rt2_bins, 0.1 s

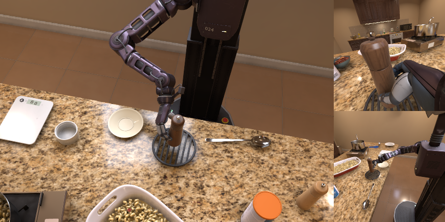R 565 -90 117, 38 64 -67, 86 -51 0, 44, tips 12 11 105, 18 67 105, 3 68 105, -10 64 102, -23 62 92. Camera 1196 -33 1168, -57 -8 -82, -19 98 4

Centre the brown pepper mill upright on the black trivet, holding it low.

0 128 128 127 128 128 128 163 128 128 128 128 128 128 128 128 128 128 128 128 128 128 128
